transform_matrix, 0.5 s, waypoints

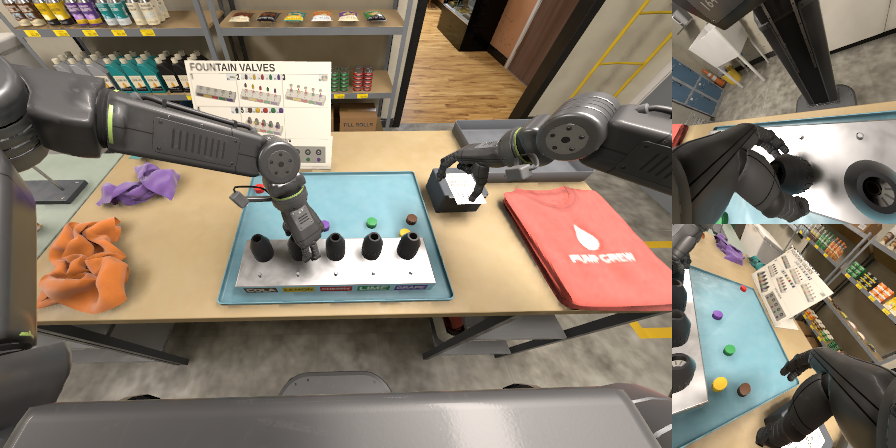R 486 -266 175, 0 0 -100, 83 56 0, 65, tips 12 0 104, 20 78 106, 6 78 105, -8 34 56, -18 33 50. L 404 74 87, 21 20 -96, 72 62 29, 55, tips 13 -5 104, 20 -73 105, 5 -73 105, -8 -33 54, -18 -32 49. Base. Head -1 53. Camera 128 -2 527, 60 -1 -80, -2 -100 0
right matrix: -0.555 0.832 -0.003 0.486 0.832 0.555 0.001 -0.266 0.003 -0.002 -1.000 0.175; gripper: 0.065; thumb: 0.012 0.000 0.104; index: 0.020 0.078 0.106; middle: 0.006 0.078 0.105; ring: -0.008 0.034 0.056; little: -0.018 0.033 0.050
left matrix: -0.655 0.724 0.214 0.404 0.755 0.624 0.202 0.074 0.012 0.294 -0.956 0.087; gripper: 0.055; thumb: 0.013 -0.005 0.104; index: 0.020 -0.073 0.105; middle: 0.005 -0.073 0.105; ring: -0.008 -0.033 0.054; little: -0.018 -0.032 0.049
base: 0.000 0.000 0.000
head: -0.024 0.924

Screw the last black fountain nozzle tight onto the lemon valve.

right gripper: 0.066; index: 0.020 0.079 0.105; middle: 0.006 0.079 0.105
left matrix: -0.938 -0.331 -0.104 0.403 -0.347 0.895 0.280 0.073 0.000 0.299 -0.954 0.087; thumb: 0.012 -0.005 0.104; ring: -0.008 -0.034 0.055; little: -0.018 -0.033 0.049
